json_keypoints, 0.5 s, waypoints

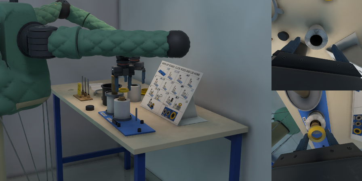R 572 -137 176, -1 0 -100, 95 -32 0, 56. L 871 139 128, 0 0 -100, 44 -90 0, 108. Base. Camera -719 -1828 697, 61 75 -24, 78 -63 0
{"right": {"points": [572.7, -136.9, 296.5, 535.9, -125.0, 176.6, 608.1, -149.6, 176.3]}, "left": {"points": [871.0, 139.6, 247.9, 899.1, 82.2, 128.0, 842.7, 196.5, 127.9]}, "base": [0.0, 0.0, 0.000]}

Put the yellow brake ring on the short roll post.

{"right": {"points": [572.3, -124.8, 288.9, 540.8, -113.3, 168.9, 603.8, -134.8, 168.8]}, "left": {"points": [871.0, 138.8, 248.2, 899.1, 81.4, 128.2, 842.7, 195.8, 128.1]}, "base": [0.0, 0.1, 0.001]}
